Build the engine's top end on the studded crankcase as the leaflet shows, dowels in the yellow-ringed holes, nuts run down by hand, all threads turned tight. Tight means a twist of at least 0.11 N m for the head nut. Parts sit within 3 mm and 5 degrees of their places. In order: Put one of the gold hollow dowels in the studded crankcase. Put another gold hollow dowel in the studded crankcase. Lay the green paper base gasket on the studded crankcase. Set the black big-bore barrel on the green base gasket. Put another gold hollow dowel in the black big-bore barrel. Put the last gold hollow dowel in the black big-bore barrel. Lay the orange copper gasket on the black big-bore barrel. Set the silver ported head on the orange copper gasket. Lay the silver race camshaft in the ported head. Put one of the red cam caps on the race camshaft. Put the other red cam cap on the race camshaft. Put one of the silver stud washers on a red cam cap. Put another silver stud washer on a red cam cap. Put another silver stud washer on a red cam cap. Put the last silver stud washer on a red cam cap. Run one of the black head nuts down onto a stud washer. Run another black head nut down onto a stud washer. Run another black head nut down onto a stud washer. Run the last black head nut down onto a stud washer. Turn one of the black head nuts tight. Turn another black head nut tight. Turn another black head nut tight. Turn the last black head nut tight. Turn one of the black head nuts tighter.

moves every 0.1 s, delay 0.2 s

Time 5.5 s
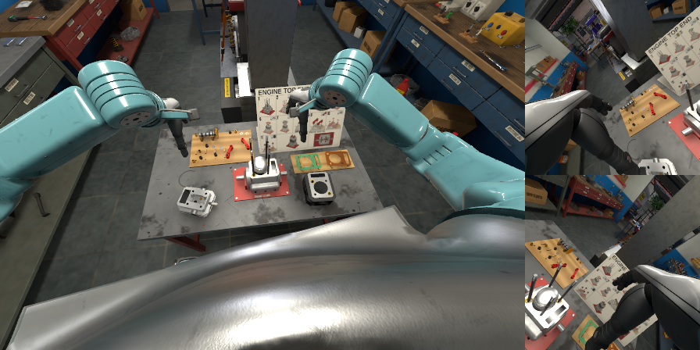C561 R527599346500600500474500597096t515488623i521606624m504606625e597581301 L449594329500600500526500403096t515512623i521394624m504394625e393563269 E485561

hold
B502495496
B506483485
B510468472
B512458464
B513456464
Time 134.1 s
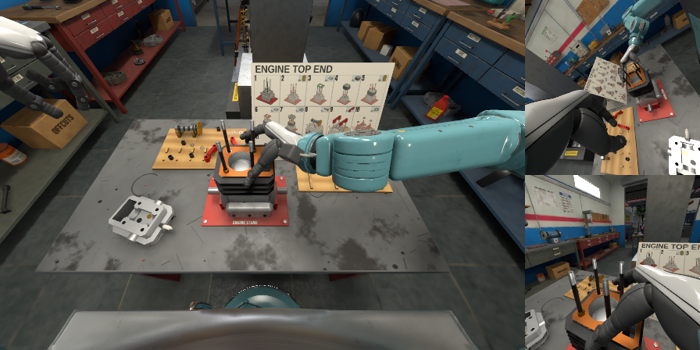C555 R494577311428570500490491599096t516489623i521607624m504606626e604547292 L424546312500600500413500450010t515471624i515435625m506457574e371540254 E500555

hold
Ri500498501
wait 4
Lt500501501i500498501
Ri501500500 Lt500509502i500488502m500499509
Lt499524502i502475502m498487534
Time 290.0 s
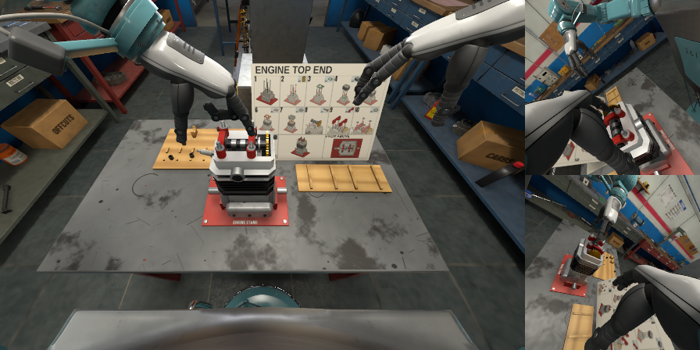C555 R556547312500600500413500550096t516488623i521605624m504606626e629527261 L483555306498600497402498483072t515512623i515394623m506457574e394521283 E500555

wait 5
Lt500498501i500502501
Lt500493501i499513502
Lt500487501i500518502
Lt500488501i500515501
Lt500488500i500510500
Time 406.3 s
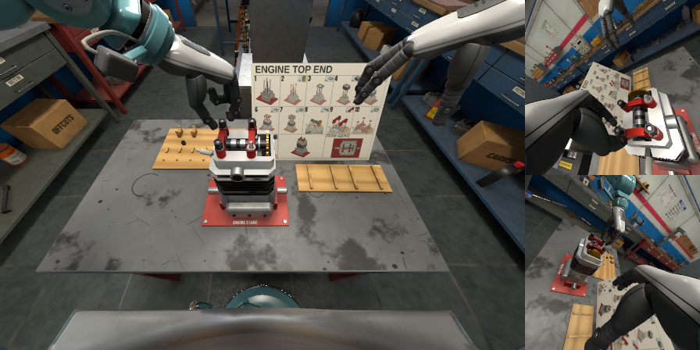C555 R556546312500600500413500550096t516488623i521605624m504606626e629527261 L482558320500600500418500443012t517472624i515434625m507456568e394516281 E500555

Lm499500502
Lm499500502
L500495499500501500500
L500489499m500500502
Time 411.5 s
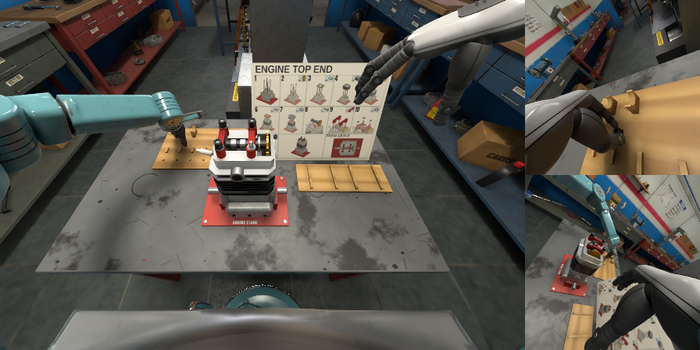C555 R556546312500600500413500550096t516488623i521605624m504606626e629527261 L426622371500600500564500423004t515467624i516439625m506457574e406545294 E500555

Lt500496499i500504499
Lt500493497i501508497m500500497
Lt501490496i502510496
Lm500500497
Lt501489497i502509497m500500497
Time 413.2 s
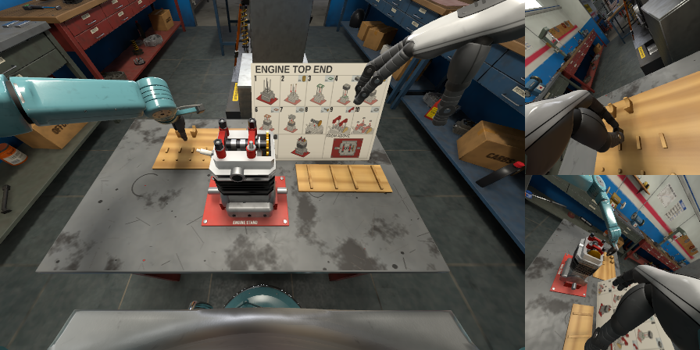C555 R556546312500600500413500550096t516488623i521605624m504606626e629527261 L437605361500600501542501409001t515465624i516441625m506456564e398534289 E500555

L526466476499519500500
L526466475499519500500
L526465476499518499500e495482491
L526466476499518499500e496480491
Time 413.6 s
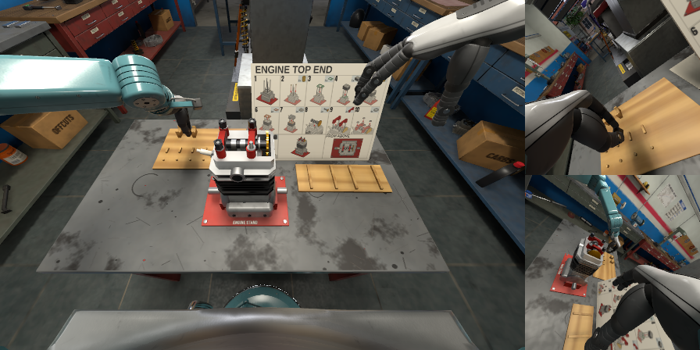C555 R556546312500600500413500550096t516488623i521605624m504606626e629527261 L448590351499600500516500401002t515465624i516441625m506455563e393527284 E500555

L527465476500519500500
L527465476500519500500
L526466476499518500500
L526466476499518500500
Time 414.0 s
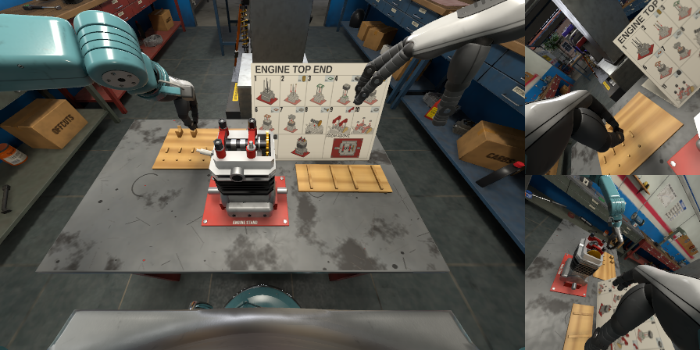C555 R556546312500600500413500550096t516488623i521605624m504606626e629527261 L460575340500600501488501401002t515465624i516441625m506455563e392520280 E500555

L526466476499518500500
L526466476499518499500
L526466476499519499500e506484497
L526470476500519500500
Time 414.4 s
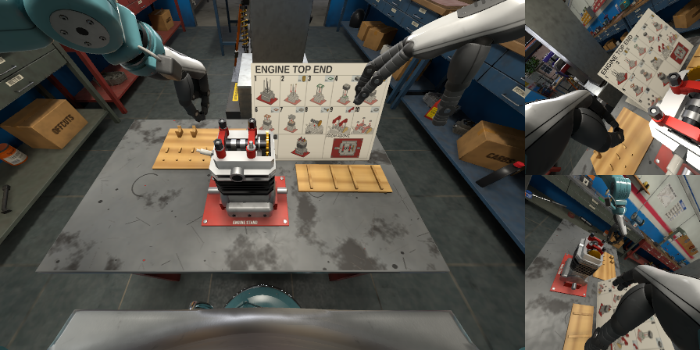C555 R556546312500600500413500550096t516488623i521605624m504606626e629527261 L469562331499600500465500406002t515465624i516441625m506455563e393515279 E500555

L526477476500518500500
L526487476499518500500
L526497476499518500500
L526504476500518499500
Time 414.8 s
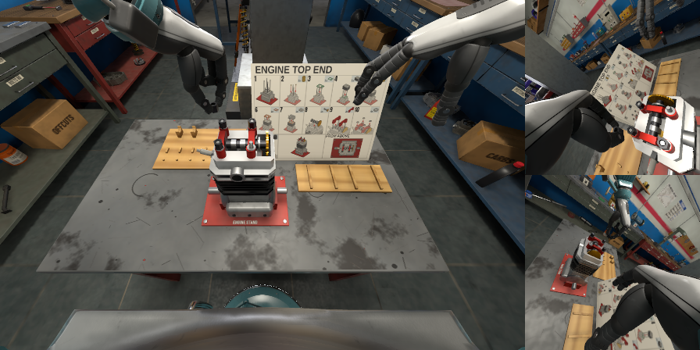C555 R556546312500600500413500550096t516488623i521605624m504606626e629527261 L482550319499600500438500422002t515465624i516441625m506455563e397509280 E500555

L526508476500519499500
L524508478500517500500
L521507480499515500500e513499508
L515505486499511500500
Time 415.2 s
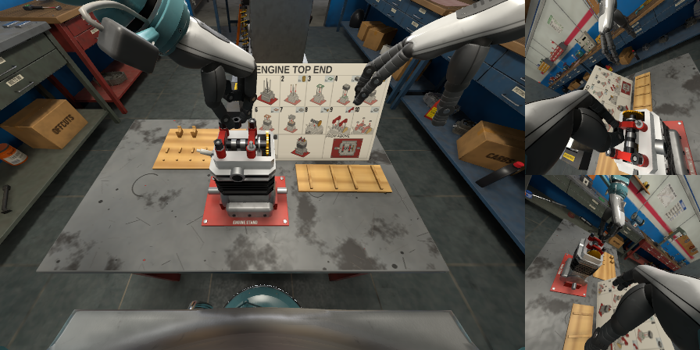C555 R556546312500600500413500550096t516488623i521605624m504606626e629527261 L493552309499600501419500442002t515465624i516441625m506455563e402510284 E500555

L506502494
hold
L500500500
hold
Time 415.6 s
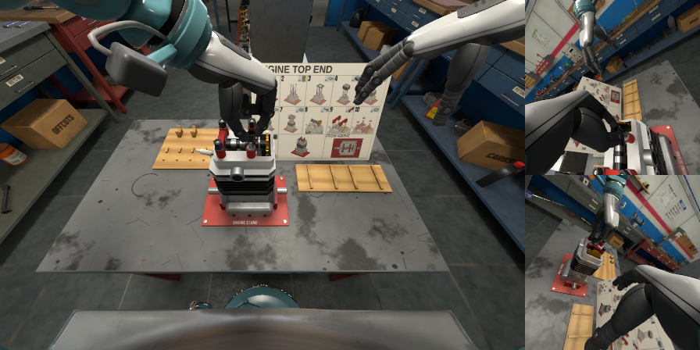C555 R556546312500600500413500550096t516488623i521605624m504606626e629527261 L497554305499600500414499450002t515465624i516441625m506455563e404510285 E500555

Lt502490497
hold
hold
L499502501500500499500
L499504501
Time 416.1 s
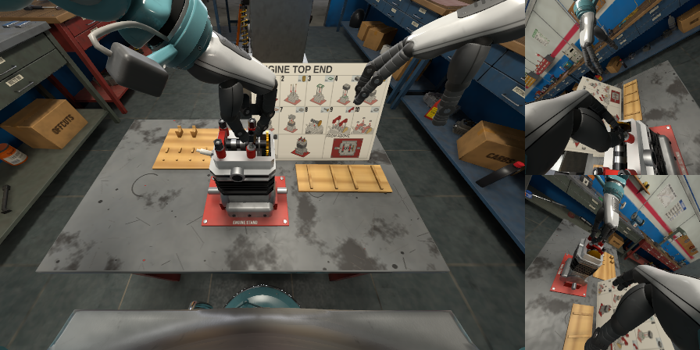C555 R556546312500600500413500550096t516488623i521605624m504606626e629527261 L497554305499600500414499450002t516465624i516441625m506455563e404510285 E500555

L499504500
L499504500
L500504500
L500504500
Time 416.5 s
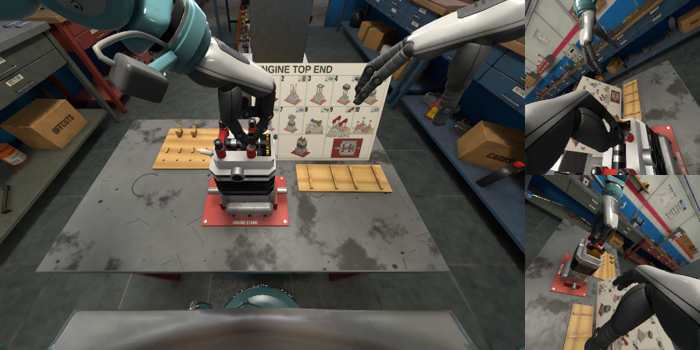C555 R556546312500600500413500550096t516488623i521605624m504606626e629527261 L497555305500600500414500450002t516465624i516441625m506455563e403511285 E500555

L500504500
L500504500500503500500
L500502500500520500500
L500501500500538500500
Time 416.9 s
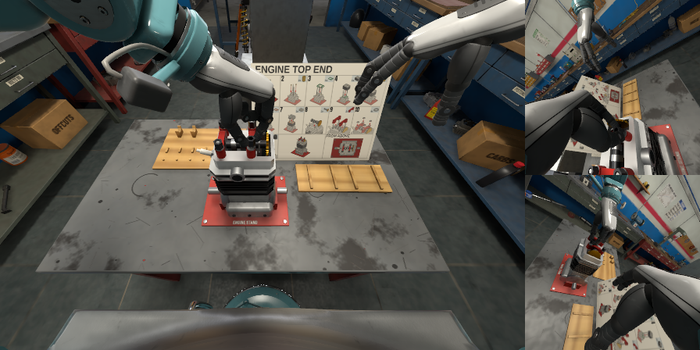C555 R556546312500600500413500550096t516488623i521605624m504606626e629527261 L497557305500600500413500451002t516465624i516441625m506455563e403512286 E500555

L500501501500547500500
L501501500500550500500
L501501500500550500500e526522520
L501501500500546500500
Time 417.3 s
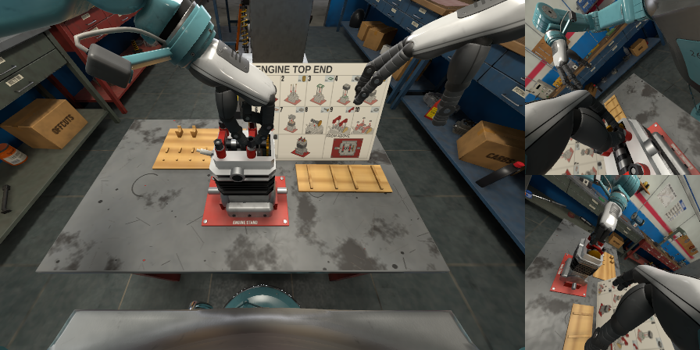C555 R556546312500600500413500550096t516488623i521605624m504606626e629527261 L497557305500600500400500503002t517465624i516441625m506455563e404521290 E500555

L501501500500529500500
L501501500499511500500
hold
Lt499490497
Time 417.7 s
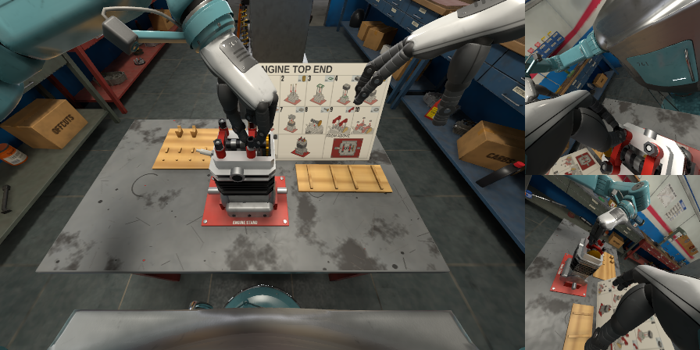C555 R556546312500600500413500550096t516488623i521605624m504606626e629527261 L497557305501600500416501554002t518465624i516441625m506455563e415528297 E500555

Lt499493498i501507498
Lt499498499i500502499
Lt500501500i500499500
Lt500501500i500498500
Lt500501500i500498500
Lt500502500i500498500
hold
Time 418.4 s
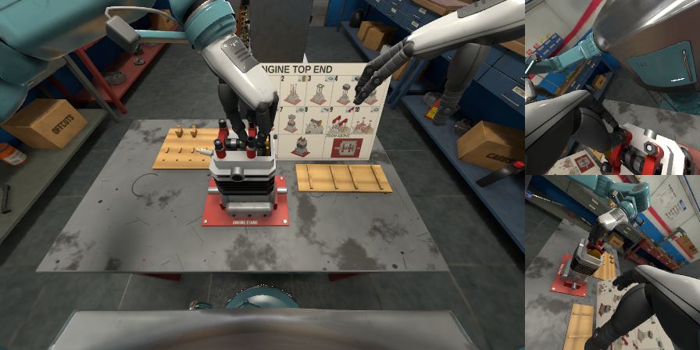C555 R556546312500600500413500550096t516488623i521605624m504606626e629527261 L497557305500600499416501554005t518467624i516440625m506455563e415528297 E500555

hold
L500500501500499500500i500499500m500500502
L503499506500492500500t499501500i499499500m500501505
L504498512500485500500t498501500i499499500m500501504
L497498512500482500500i499499500m500501507e487493493
L490499506501481500500m500500504e479492489
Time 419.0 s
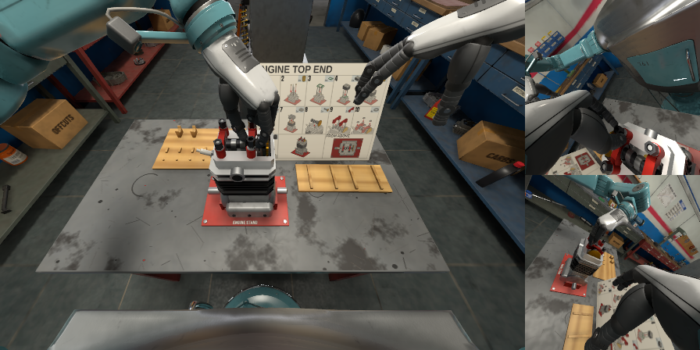C555 R556546312500600500413500550096t516488623i521605624m504606626e629527261 L498557307500600499412501547008t517469624i516437625m506456566e414528297 E500555

L488500487501481500500m500499504e474491485
L492501472500481500500m500500502
L507500477500481500500m500500502
L519500492500481500500i501505499m500500502
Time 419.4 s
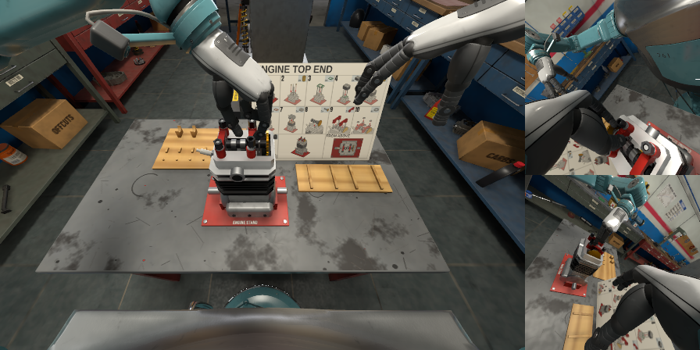C555 R556546312500600500413500550096t516488623i521605624m504606626e629527261 L495557306500600500402500520011t516470624i514432626m506456571e404524291 E500555

L515500514499482500500i500501500m500500502
L502500529499482500500
L486500522501481499500e487494491
L479500504501481499500t493494499e478490482
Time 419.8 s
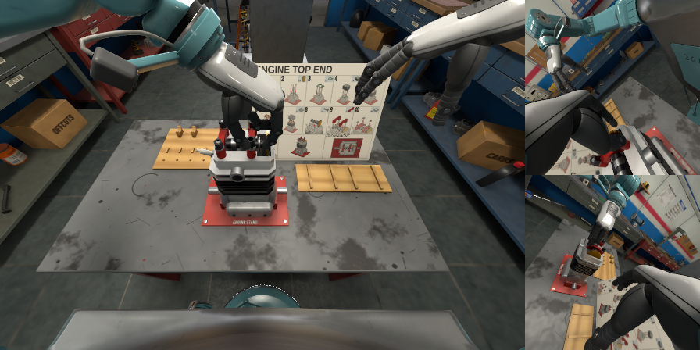C555 R556546312500600500413500550096t516488623i521605624m504606626e629527261 L500557304500600499400500496010t518471625i515436625m506456573e406520291 E500555

L489500482500481500500t498498500
L505500472500481500500
L519500484500481500500
L521500503500481500500i501506499
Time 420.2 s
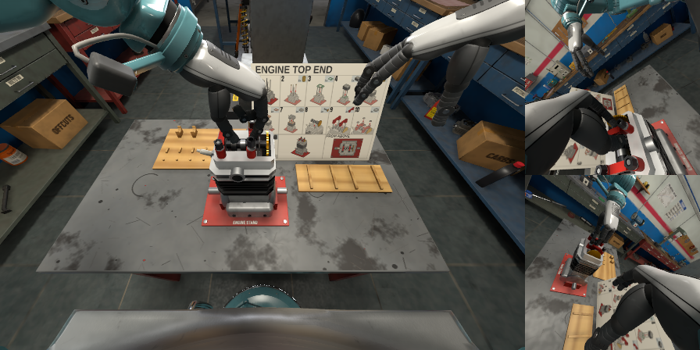C555 R556546312500600500413500550096t516488623i521605624m504606626e629527261 L494557306500600500406501467009t515470624i515434626m506457574e400516286 E500555

L505500520500481500500i500502500
L486501525500481500500
L477500511500481500500e488493488
L480500493500481500500t494494498
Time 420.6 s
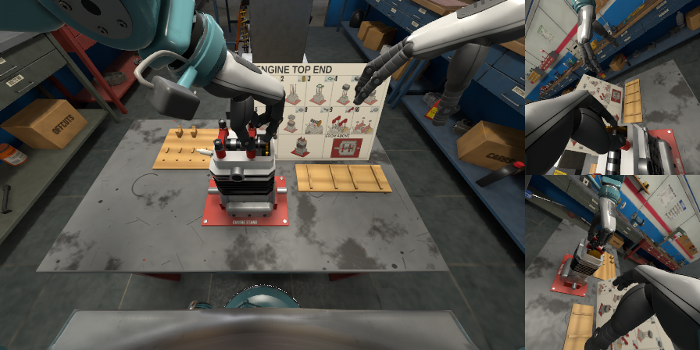C555 R556546312500600500413500550096t516488623i521605624m504606626e629527261 L500557305500600500419500442010t518472625i515437625m506457574e406508286 E500555

L501500479500481500500t499498499
L520500479500481500500
L524500496500482500500
L515500513500482501500
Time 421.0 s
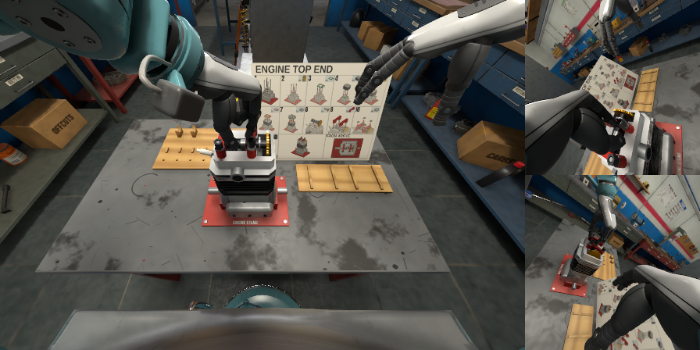C555 R556546312500600500413500550096t516488623i521605624m504606626e629527261 L494557304501600500439501421009t514470624i515435626m506457574e405503282 E500555

L493500519500481500500
L475500514500481500500e492495492
L475500497500481500500
L488500483500481500500t495495499
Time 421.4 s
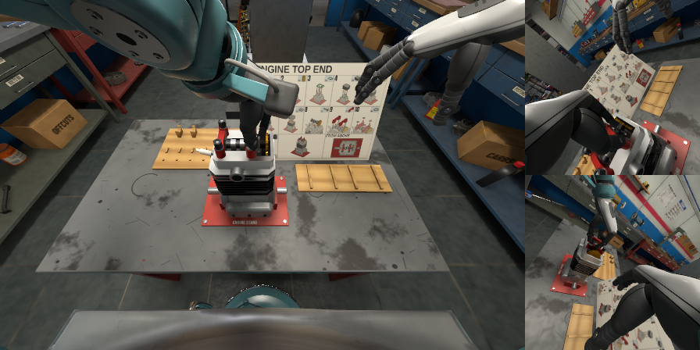C555 R556546312500600500413500550096t516488623i521605624m504606626e629527261 L499557307500600500463500407010t518471625i515436626m506456574e416498284 E500555

L512501482500481501500t499498500
L529500492500482501500
L523500509500489500500i500501499
L507501518i501505499
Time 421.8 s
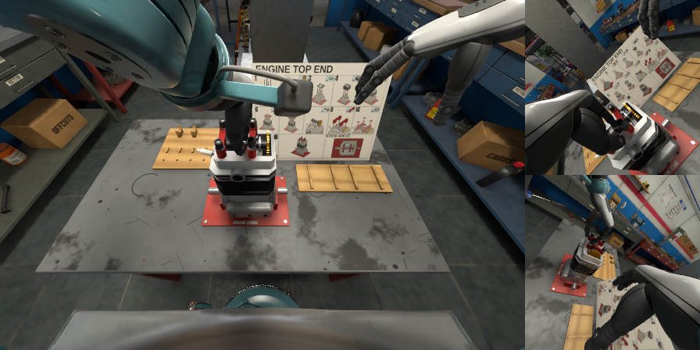C555 R556546312500600500413500550096t516488623i521605624m504606626e629527261 L495557303500600500491500400009t514470624i515435626m506456574e421492281 E500555

L484501515e484504499
L472500504
L477500490
L491501482t494494499
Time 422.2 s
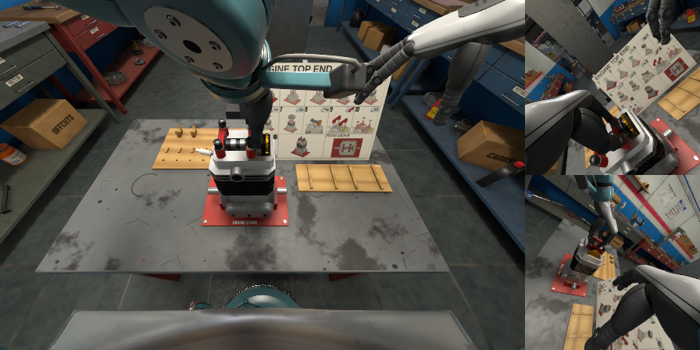C555 R556546312500600500413500550096t516488623i521605624m504606626e629527261 L498557308501600500501500400010t519472625i515436625m506456574e426491283 E500555

L514501485t499498499
L529500495
L523500510i500501500
L508500519
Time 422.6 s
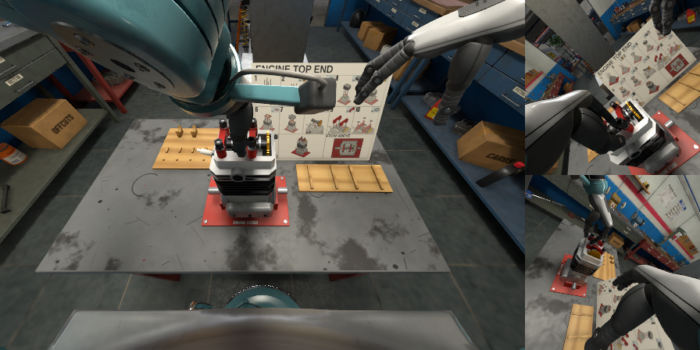C555 R556546312500600500413500550096t516488623i521605624m504606626e629527261 L495557302500600501501501400009t514470625i515436626m506456574e424490281 E500555

L485500515e484504499
L471500504e471501493
L476500489
L491501482t493495499
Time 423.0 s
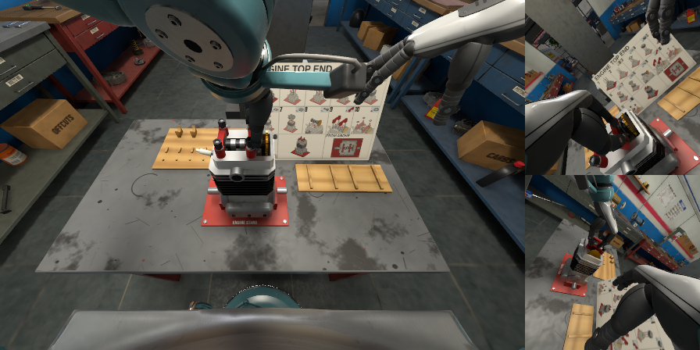C555 R556546312500600500413500550096t516488623i521605624m504606626e629527261 L497557307501600500500500400012t521473625i515436626m506456574e423491282 E500555

L515501486t498498500
L530500496
L523500510t501500500
L507500519i501506498
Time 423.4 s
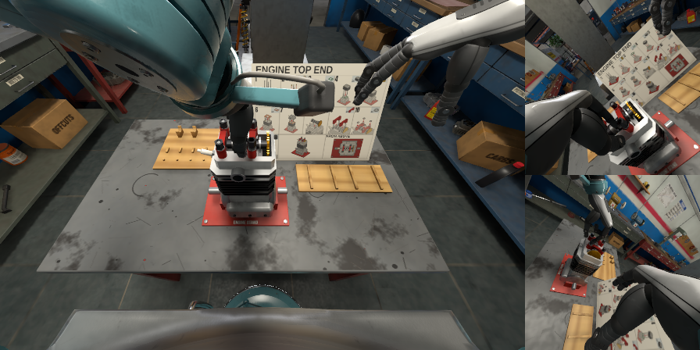C555 R556546312500600500413500550096t516488623i521605624m504606626e629527261 L497557303500600501501501400011t514470624i514432627m506456574e428490282 E500555

L484500515i500501499e484505499
L471500504e471503493
L477500489e478498491
L491500482t494494499
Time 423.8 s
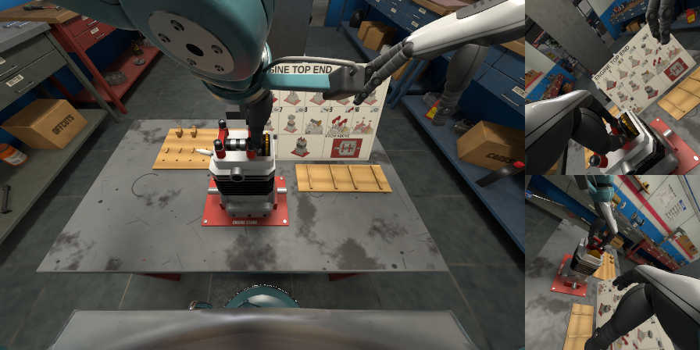C555 R556546312500600500413500550096t516488623i521605624m504606626e629527261 L497557308501600500500500400012t521473625i515437625m506456574e423492282 E500555

L515501485t498498500
L529500495t500499500
L523500510
L507501519i501506499
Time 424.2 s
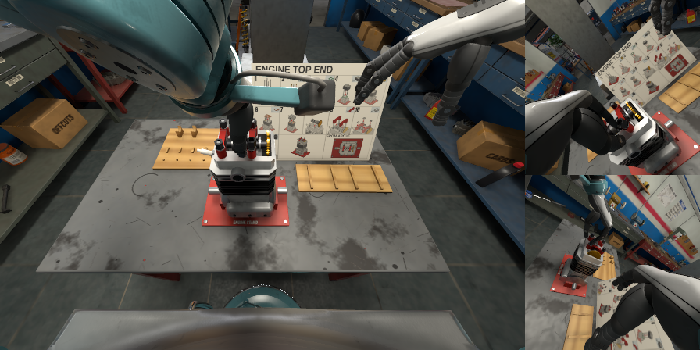C555 R556546312500600500413500550096t516488623i521605624m504606626e629527261 L497557302500600501501501400011t515470624i514431626m506456574e428490282 E500555

L485500516
L471500504i500501500e471502493
L476500489
L491500482t493495499
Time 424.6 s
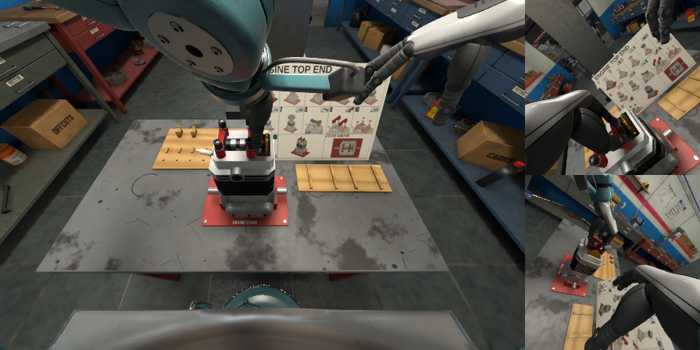C555 R556546312500600500413500550096t516488623i521605624m504606626e629527261 L498557308500600500500500400010t518471625i515436625m506457574e426492283 E500555

L515500486
L529500496t499500500
L523500510
L507501519t501500500i501506499
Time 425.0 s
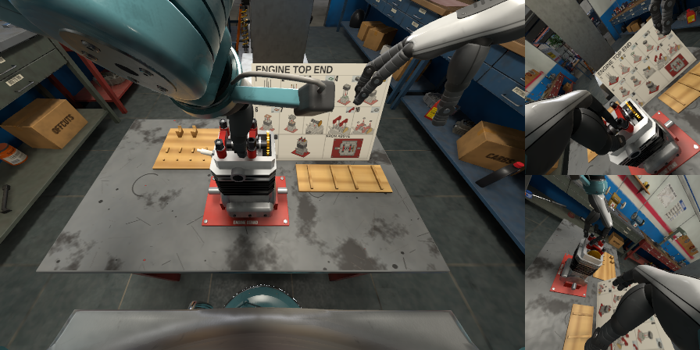C555 R556546312500600500413500550096t516488623i521605624m504606626e629527261 L497557303500600501501501400011t514470624i514432626m506456574e428490282 E500555

L485501515i500502500
L471500504e471502493
L476500490
L489500481t494494499
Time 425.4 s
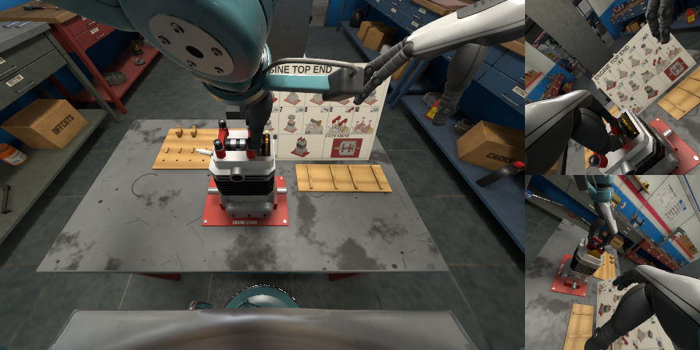C555 R556546312500600500413500550096t516488623i521605624m504606626e629527261 L498558308500600500500500400010t518472625i515437625m506457574e426492283 E500555

L499500485t498498500
L501500494
Li500499500
hold
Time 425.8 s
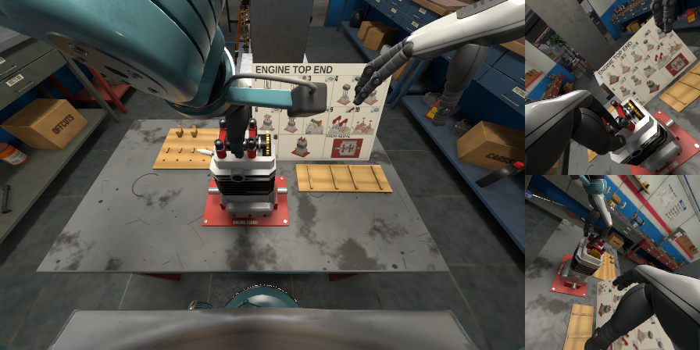C555 R556546312500600500413500550096t516488623i521605624m504606626e629527261 L492558302500600501501501400008t515470624i515437625m506457574e421491280 E500555

L503500500t501500500
L517500500
L528500502
L523500511
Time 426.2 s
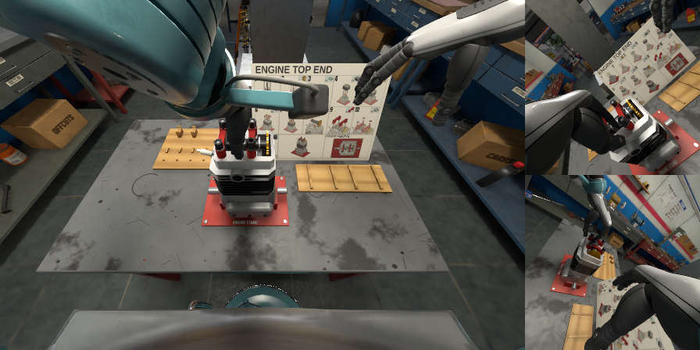C555 R556546312500600500413500550096t516488623i521605624m504606626e629527261 L494558302500600500501500400009t515470625i515436626m506456574e425490281 E500555

L508500519i501506499
L485500515e483504499
L471500504i500501500e471501492
L476500489t496499499
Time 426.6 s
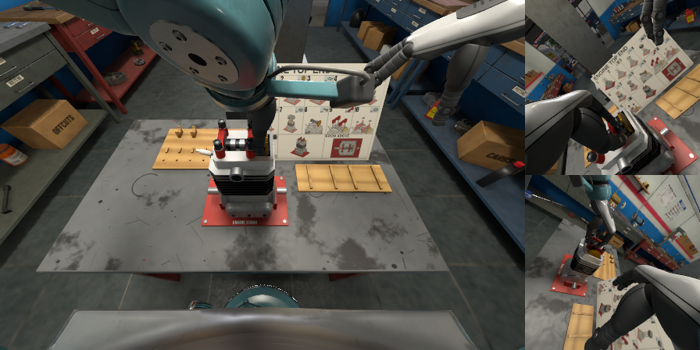C555 R556546312500600500413500550096t516488623i521605624m504606626e629527261 L500558308500600500501500400009t516470625i515436626m506457574e427492283 E500555

L491501482t493495498
L515501485t498498499
L529500495
L523500510
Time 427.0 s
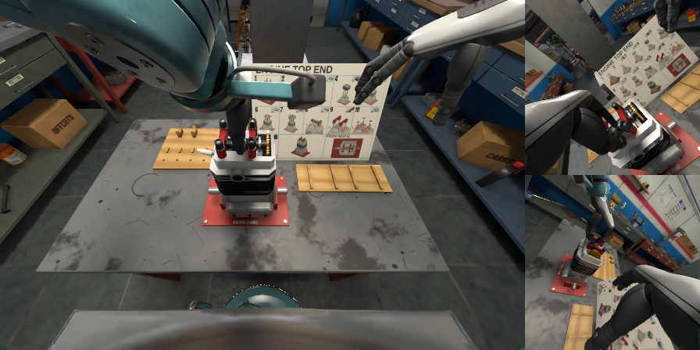C555 R556546312500600500413500550096t516488623i521605624m504606626e629527261 L494558303501600501501501400009t515470624i515436626m506457574e425490281 E500555

L507500519i501506499
L485500516
L471500504e471502493
L476501490
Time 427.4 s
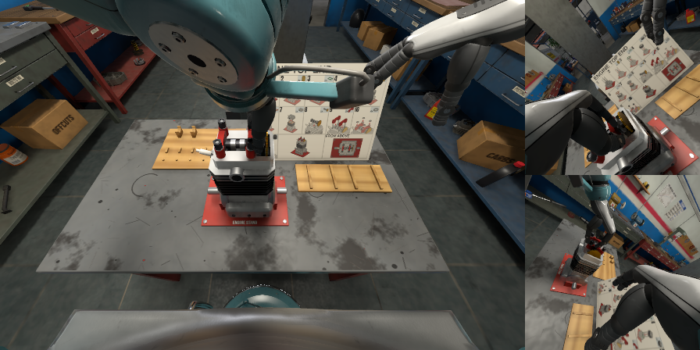C555 R556546312500600500413500550096t516488623i521605624m504606626e629527261 L500558307500600500501500400009t515470624i515436626m506456574e426492283 E500555

L492500482t495494499
L515500485t499498500
L529500495
L523500510
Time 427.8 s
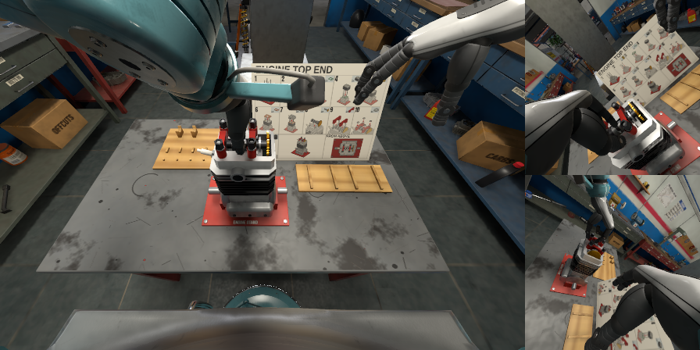C555 R556546312500600500413500550096t516488623i521605624m504606626e630527261 L493558304501600501500501400009t515471624i515436626m506456574e422491281 E500555

L507501519
L485500516e483504499
L471500504
L476500489
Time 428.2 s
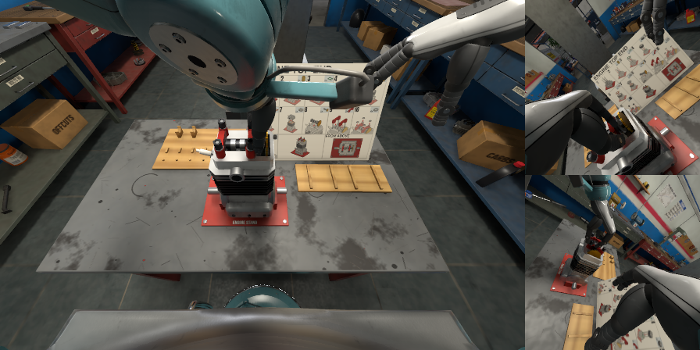C555 R556546312500600500413500550096t516488623i521605624m504606626e629527261 L500558307500600500501500400009t515470624i515436626m506456574e427491283 E500555

L491500482t494494499
L515500485t499498500
L530500495
L523500511
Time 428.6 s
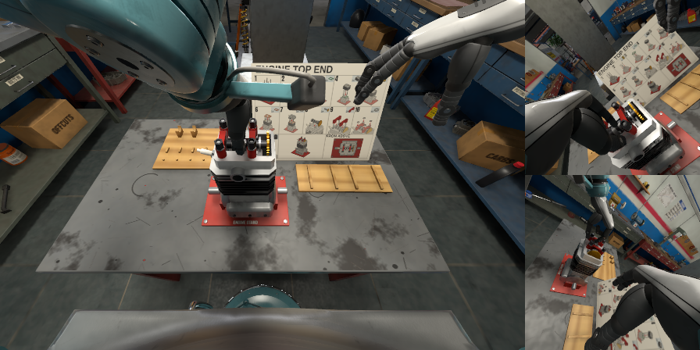C555 R556546312500600500413500550096t516488623i521605624m504606626e630527261 L493558303501600501501501400009t515471625i515436626m506456574e422491280 E500555

L507501519
L485501515e482503499
L471500504
L476500490t497499499
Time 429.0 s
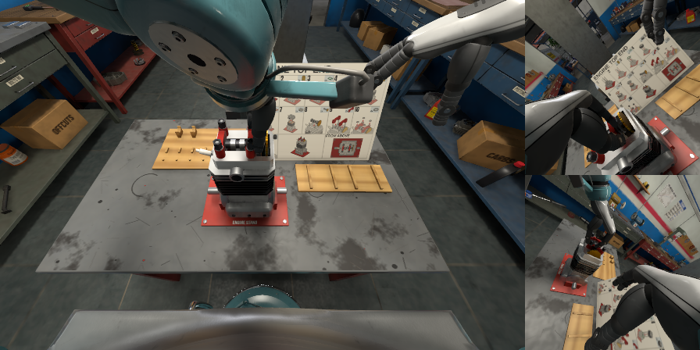C555 R556546312500600500413500550096t516488623i521605624m504606626e629527261 L500558307500600500501500400008t515470625i515436626m506456574e429491283 E500555

L491500482t494495498
L515500485t498498499
L529500495
L523500510t500500501
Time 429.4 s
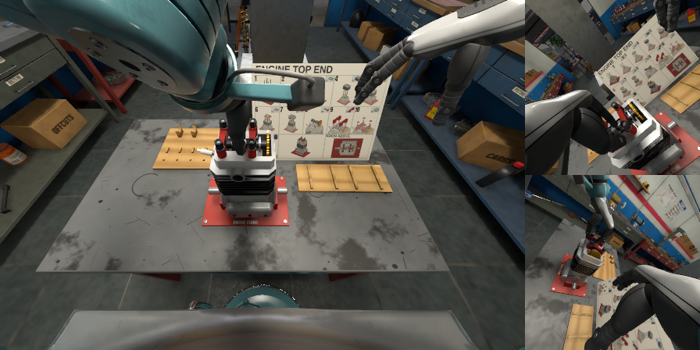C555 R556546312500600500413500550096t516488623i521605624m504606626e629527261 L494558303501600501501501400008t515470624i515436626m506456574e425490281 E500555

L507501519t501500500
L485500516e484504499
L472500504
L477500489t496499500
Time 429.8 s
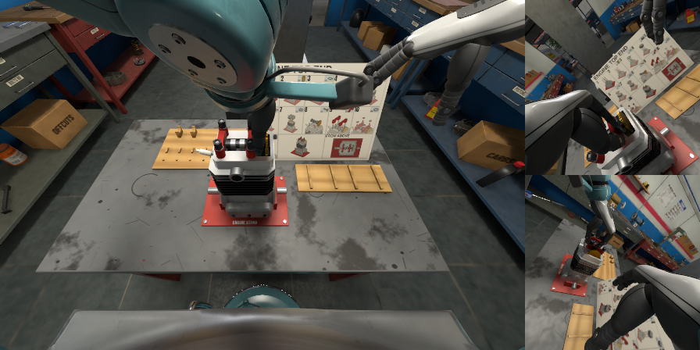C555 R556546312500600500413500550096t516488623i521605624m504606626e629527261 L499558307500600500501500400009t515470625i515436626m506456574e427491283 E500555

L491500482t493494499
L514500485t498498500
L529500496
L523501511
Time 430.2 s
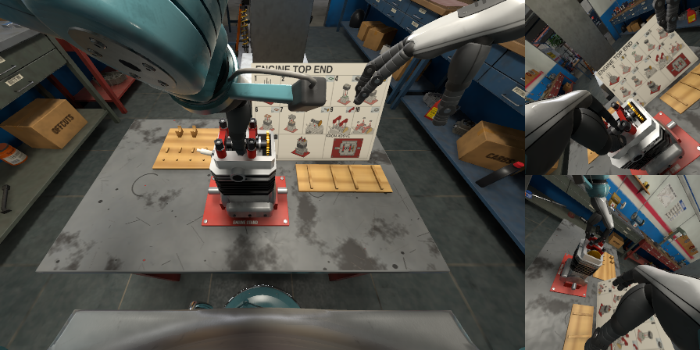C555 R556546312500600500413500550096t516488623i521605624m504606626e629527261 L494558303501600501501501400009t515470624i515436626m506456574e425490281 E500555

L507501519
L485500515e484503499
L472500504
L476500489
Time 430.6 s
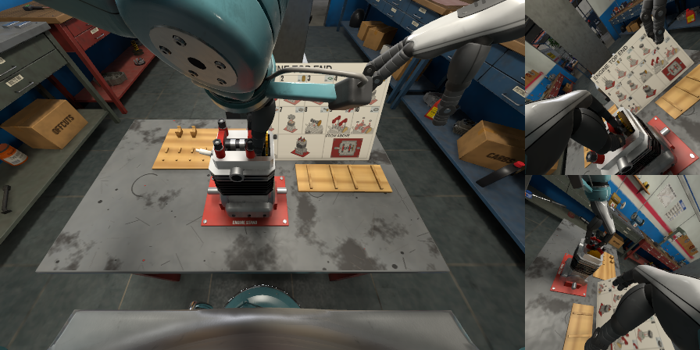C555 R556546312500600500413500550096t516488623i521605624m504606626e629527261 L499558307500600500501500400009t515470625i515436626m506456574e427491283 E500555

L491501482
L515500485t499498499
L529500495
L523500510
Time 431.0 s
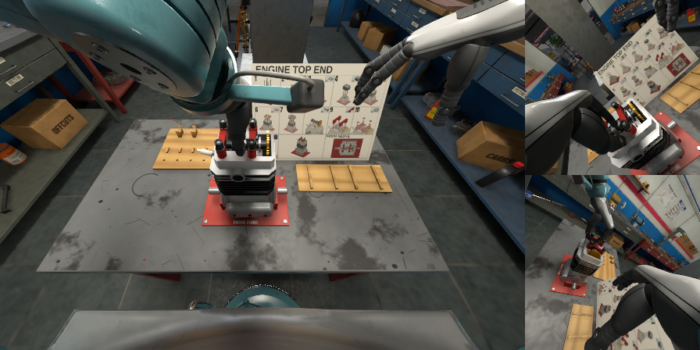C555 R556546312500600500413500550096t516488623i521605624m504606626e629527261 L494558303501600501501501400009t515471625i515436626m506456574e425490281 E500555

L507500519
L485500516e483504499
L472501504
L477500490
